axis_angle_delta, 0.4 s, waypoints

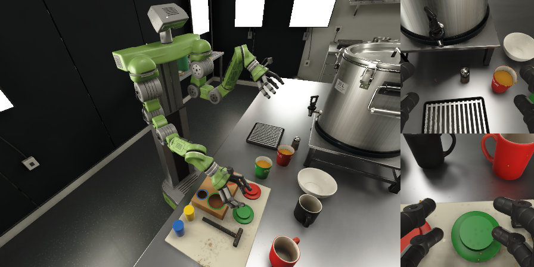R 700 -231 102, 79 19 -58, 24 -97 0, 60, tips 18 -40 147, 18 35 146, -18 35 146, -18 -36 147. L 543 260 339, 78 11 -61, 14 -99 1, 110, tips 18 63 147, 18 -63 147, -18 -63 147, -18 63 147. Base. Camera 913 -609 751, -60 53 -60, 70 71 -8

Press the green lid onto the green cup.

right position: 0.2 -1.0 -0.5; rotation: -0.62 0.61 -0.50 0.6; gripper: 6.3; thumb: 0.0 0.1 0.0; index: 0.0 0.4 0.0; middle: 0.0 0.4 0.0; ring: 0.0 -0.4 0.0
left position: 0.0 0.0 0.0; gripper: 11.0; thumb: 0.0 0.0 0.0; index: 0.0 0.0 0.0; middle: 0.0 0.0 0.0; ring: 0.0 0.0 0.0
base: 0.0 0.0 0.0
